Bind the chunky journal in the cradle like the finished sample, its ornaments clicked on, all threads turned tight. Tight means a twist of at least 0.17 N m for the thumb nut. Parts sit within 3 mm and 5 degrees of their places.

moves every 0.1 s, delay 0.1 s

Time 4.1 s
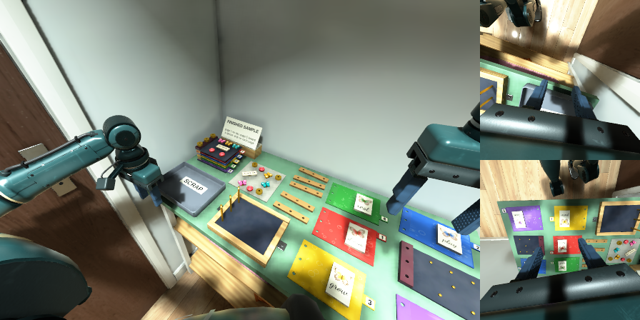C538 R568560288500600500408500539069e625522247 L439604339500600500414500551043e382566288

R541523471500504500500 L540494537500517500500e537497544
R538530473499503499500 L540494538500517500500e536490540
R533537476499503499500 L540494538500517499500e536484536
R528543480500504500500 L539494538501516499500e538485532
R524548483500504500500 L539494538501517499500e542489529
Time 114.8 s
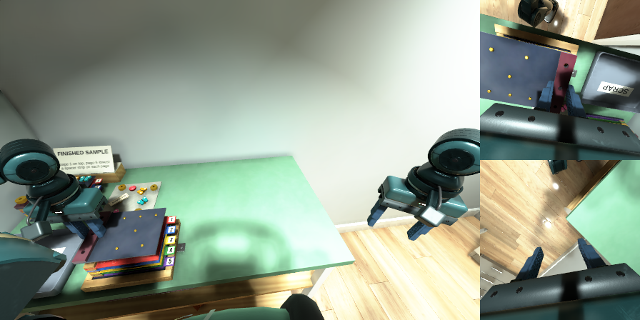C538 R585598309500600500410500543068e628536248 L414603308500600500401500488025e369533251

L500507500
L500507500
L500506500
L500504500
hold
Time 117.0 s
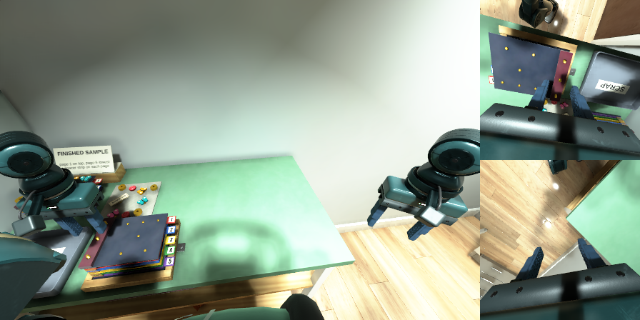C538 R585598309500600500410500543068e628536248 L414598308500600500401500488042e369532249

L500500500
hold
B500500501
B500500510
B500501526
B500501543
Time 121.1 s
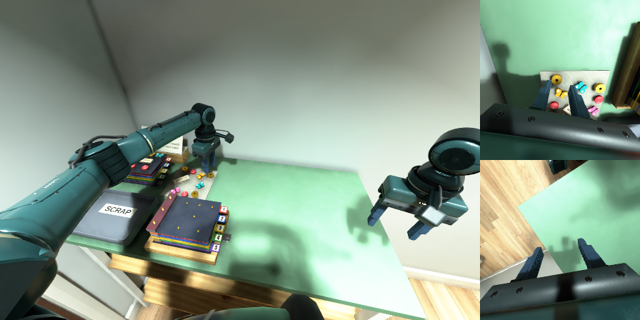C538 R585597309500600500410500543068e627536248 L471615386500600499459499409034e428561324

hold
hold
L499509502500503500500
L499517503500506500500
L499521503500507500500
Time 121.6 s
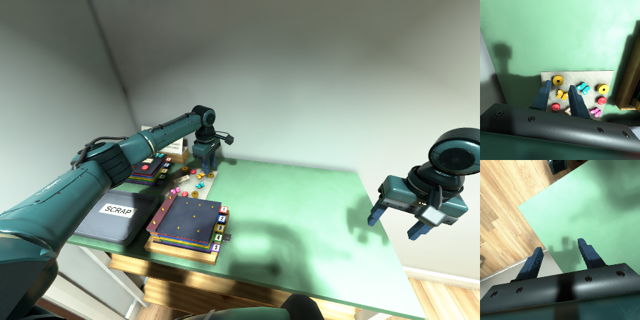C538 R585597309500600500410500543068e627536248 L471617386500600500456500410034e429562324

L499519502501506500500
L499517501
L500514500
L500508500
Le500497501
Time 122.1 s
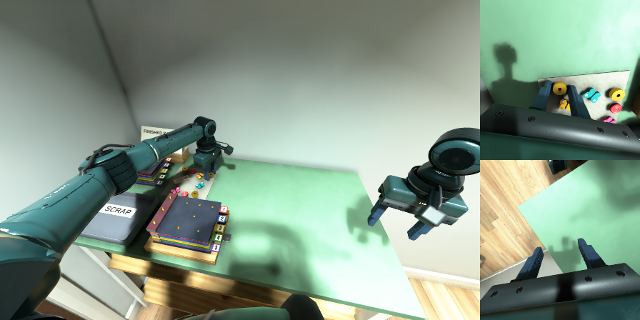C538 R585597309500600500410500543068e628536248 L471626387500600500450500413034e431566323

hold
L500499500500500500486
L500500500
hold
hold
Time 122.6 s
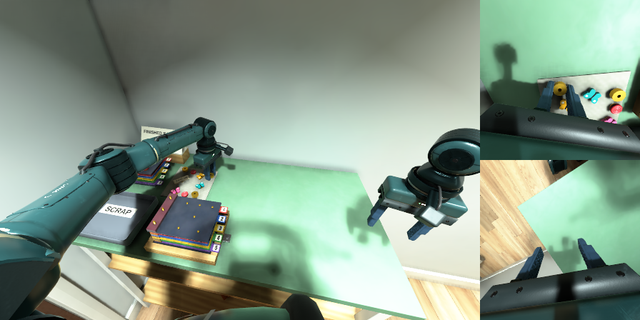C538 R585598309500600500410500543068e627536248 L470627387500600500450500413023e430566323

L500495500
L501486500
L499475499500497500500
L497467495500493500500
L492464488500488500500
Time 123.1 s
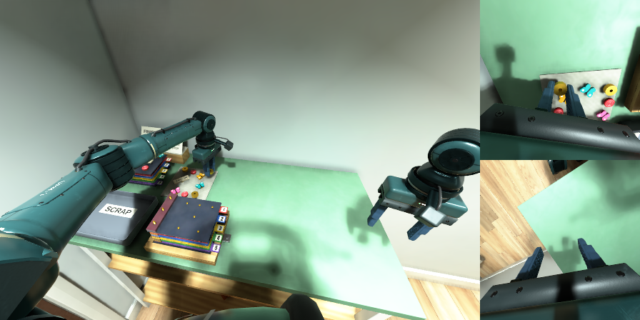C538 R585598309500600500410500543068e627536248 L470619386500600500453500412023e429564324

L486464478500485500500
L480468469500484500500
L476476462499483500500e456493482
L474484458499483500500
L473490456499483500500
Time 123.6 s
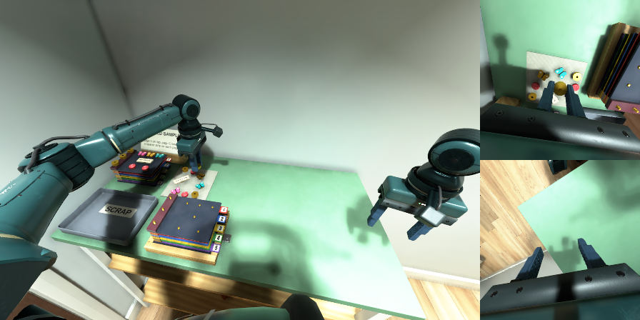C538 R585598309500600500410500543068e627536248 L459603369500600501482501402023e407559316

L472494455499483500500
L472497455499483500500
L473498456500484500500
L476500461500486500500
L480501468499488500500
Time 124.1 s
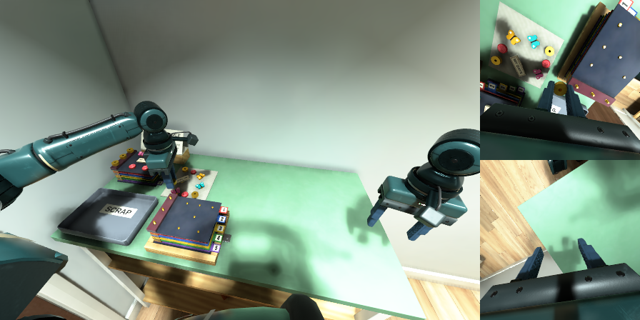C538 R585598309500600500410500543068e628536248 L445601346500600501511501401023e387556299

L486501477499491500500
L492500486499495500500
L496500494
hold
hold
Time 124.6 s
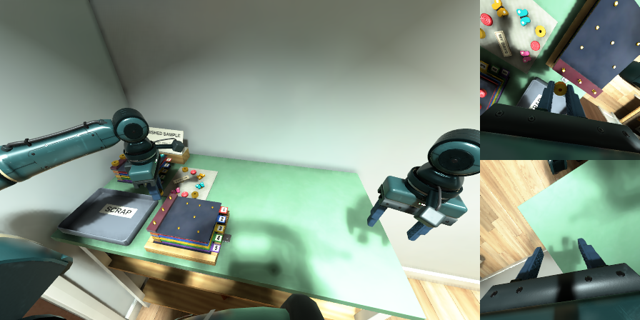C538 R585598309500600500410500543068e628536248 L441601339500600500520500402023e382553293

hold
L509501502
L517502503
L518505504
L514507503
L507507501
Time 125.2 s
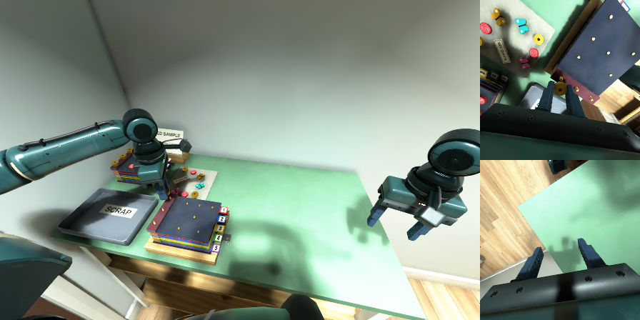C538 R585598309500600500410500543068e627536248 L447603340500600500520500402023e386556298

L502506500
L500506500
L500505500500504500500
L500505500500524500500e499497500
L500505500500545500500
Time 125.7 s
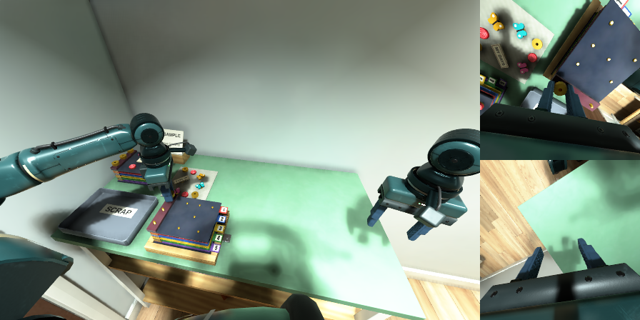C538 R585598309500600500410500543068e627536248 L448605341500600500518500402023e386557299

L500503500500557499500
L501500500500559499500
L501500500500559500500
L501500499500559500500
L500501499499559499500
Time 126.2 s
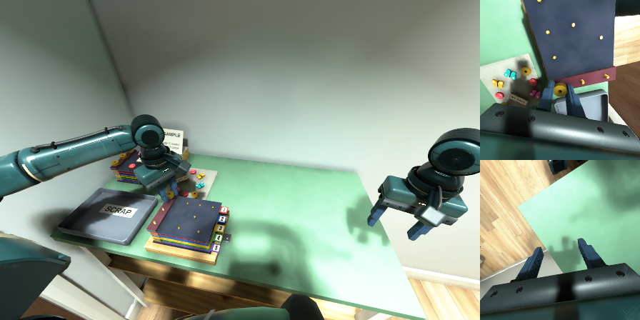C538 R585598309500600500410500543068e628536248 L448606341500600501429500429023e386556298

L500501499499559499500e499495500
L500501499500559500500
L499500499500559500500
L499500499499560500500
L499501500499559500500
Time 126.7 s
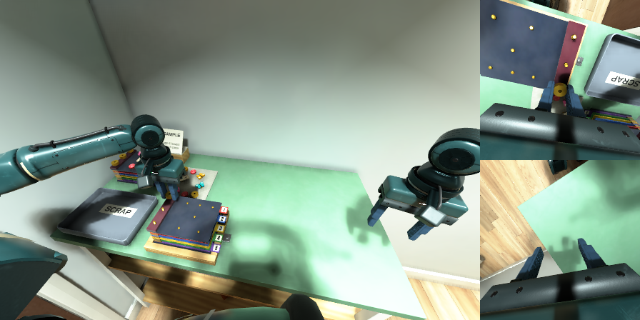C538 R585598309500600500410500543068e627536248 L448606340500600501404500529023e386555298

L499501500499559500500
L499501500500558499500
L499501500500559499500
L499501500500559500500
L499501500500558501500e500496501
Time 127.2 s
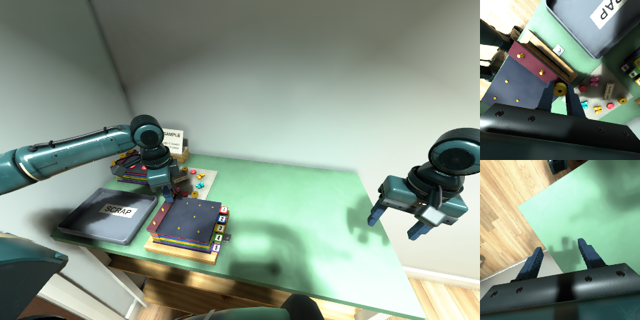C538 R585597309500600500410500543068e627536248 L448606340501600500481500598023e386555298

L499501501500559500500
L499500501500560500500
L499500501500559500500
L499500501500559500500
L499500501500559500500
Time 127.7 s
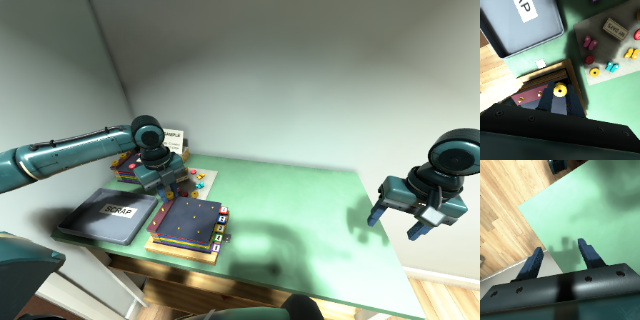C538 R585598309500600500410500543068e627536248 L448606340500600500584500554023e386554298

L499500501500559499500
L500500501500559499500
L500500502500558500500
L500500502500555500500e501496502
L500500502500535499500
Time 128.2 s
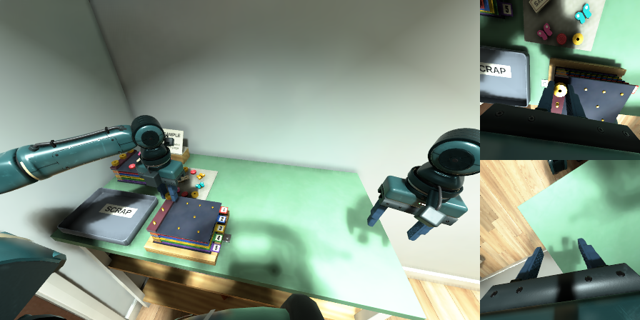C538 R585598309500600500410500543068e628536248 L448606340500600500592500461023e386554299

L500500501500513499500
hold
hold
L500500500501497500506
L500500500501492500500
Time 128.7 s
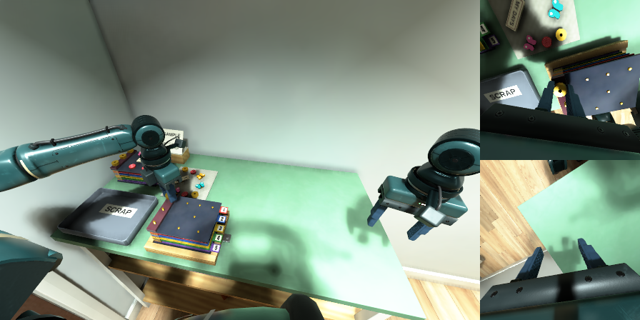C538 R585598309500600500410500543068e627536248 L448606340500600500576500435023e386553299

L500500499500473500500
L500500500500453500500
L500500500500444501500
L501500500500443501500
L501500500500442500500
